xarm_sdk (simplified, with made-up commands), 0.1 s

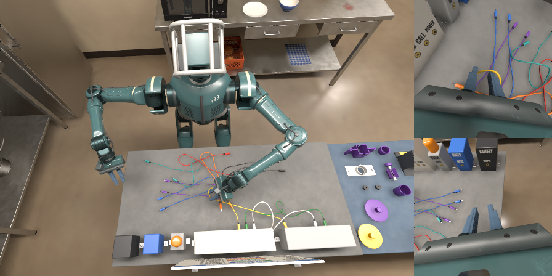R 413 -411 176, 61 19 -77, 29 -96 0, 23. L 488 23 86, 14 -62 -77, -98 -22 -1, 23. Base. Camera 704 15 1159, -45 0 -89, 5 100 -2
right.set_servo_cartesian([412.8, -410.6, 176.3, -179.9, -39.7, 16.9])
right.set_gripper_position(174)
left.set_servo_cartesian([487.5, 23.2, 85.7, -179.5, -39.5, -77.6])
left.set_gripper_position(181)
base.move(0.0, 0.0, 0.0)

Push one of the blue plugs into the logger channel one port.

right.set_servo_cartesian([412.3, -412.3, 175.8, -179.7, -39.8, 16.8])
left.set_servo_cartesian([467.4, -9.5, 86.5, -179.2, -38.7, -90.7])
left.set_gripper_position(170)
base.move(0.2, 0.6, 0.1)
